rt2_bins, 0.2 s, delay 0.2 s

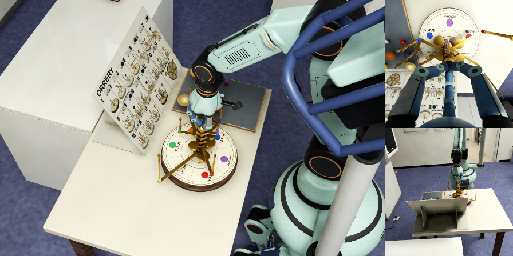R 334 -40 205, 1 0 -100, 38 92 0, 5, tips 0 -10 146, 9 4 146, -8 6 146. Base. Camera 113 698 1265, 19 -54 -82, -92 -38 4

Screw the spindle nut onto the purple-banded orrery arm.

0 128 128 128 130 128 46 255 128 128 128 128 128 128 128 128 128 128 128 128
